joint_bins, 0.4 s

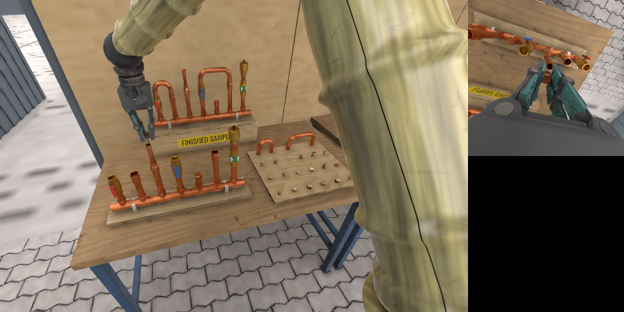R joints 143 -4 33 85 -18 -63 37, 758 101 311, 0 0 -100, -3 100 0, 15. Torso joints 600. Base. Head -14 37. Camera 135 -21 651, 78 -19 -60, -24 -97 0

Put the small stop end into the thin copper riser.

129 127 128 135 128 135 130 0 128 128 128 128 128 128
